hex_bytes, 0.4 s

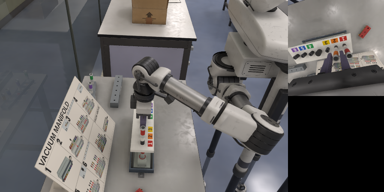R 18 622 601, 0 100 0, -3 0 -100, 23. Base. Camera 827, 2 64 77, 100 -3 0

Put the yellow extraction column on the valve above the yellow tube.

80080072F800800800CA1800800800
